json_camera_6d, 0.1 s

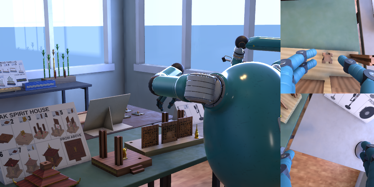R 509 -69 2030, -8 84 53, 37 -47 80, 126, tips 0 -75 146, 12 74 147, -12 74 147. L 138 73 2019, -23 84 49, 82 -10 56, 41, tips 0 30 146, 12 -29 147, -12 -28 147. Camera 638, -1 -98 -18
{"right": {"position": [0.509, -0.069, 2.030], "rotation": [-0.924, -0.267, 0.275, 0.374, -0.470, 0.799], "gripper": 0.126, "thumb": [0.000, -0.075, 0.146], "index": [0.012, 0.074, 0.147], "middle": [-0.012, 0.074, 0.147]}, "left": {"position": [0.138, 0.073, 2.019], "rotation": [-0.521, -0.529, 0.669, 0.822, -0.102, 0.560], "gripper": 0.041, "thumb": [0.000, 0.030, 0.146], "index": [0.012, -0.029, 0.147], "middle": [-0.012, -0.028, 0.147]}}

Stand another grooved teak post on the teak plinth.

{"right": {"position": [0.509, -0.068, 2.030], "rotation": [-0.924, -0.267, 0.275, 0.374, -0.470, 0.800], "gripper": 0.126, "thumb": [0.000, -0.075, 0.146], "index": [0.012, 0.074, 0.147], "middle": [-0.012, 0.074, 0.147]}, "left": {"position": [0.140, 0.087, 2.022], "rotation": [-0.514, -0.530, 0.674, 0.827, -0.100, 0.553], "gripper": 0.042, "thumb": [0.000, 0.030, 0.146], "index": [0.012, -0.029, 0.147], "middle": [-0.012, -0.028, 0.147]}}
